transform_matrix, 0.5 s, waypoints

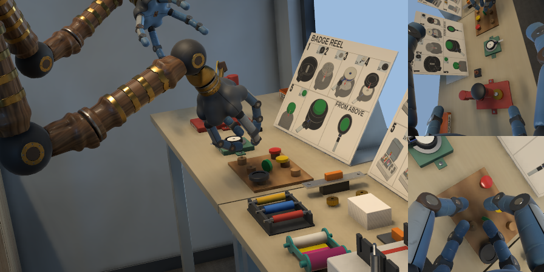R 670 -49 98, 51 25 -82, 25 -96 -14, 42, tips 0 -31 179, 31 0 179, 0 31 179, -30 0 179. L 634 401 297, 30 -78 -56, -93 -38 3, 195, tips 0 110 179, 110 0 179, 0 -110 179, -110 0 179. Camera 138 -1574 621, 26 92 -30, 95 -30 -11
right matrix: 0.825 0.250 0.507 0.670 0.135 -0.958 0.252 -0.049 0.549 -0.140 -0.824 0.098; gripper: 0.042; thumb: 0.000 -0.031 0.179; index: 0.031 0.000 0.179; middle: 0.000 0.031 0.179; ring: -0.030 0.000 0.179
left matrix: 0.234 -0.926 0.296 0.634 -0.506 -0.376 -0.776 0.401 0.830 0.031 -0.557 0.297; gripper: 0.195; thumb: 0.000 0.110 0.179; index: 0.110 0.000 0.179; middle: 0.000 -0.110 0.179; ring: -0.110 0.000 0.179

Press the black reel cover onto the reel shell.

right matrix: 0.978 0.210 -0.004 0.651 0.210 -0.978 0.004 -0.164 -0.003 -0.005 -1.000 0.097; ring: -0.031 0.000 0.180
left matrix: 0.233 -0.926 0.297 0.634 -0.507 -0.376 -0.775 0.401 0.830 0.030 -0.558 0.296
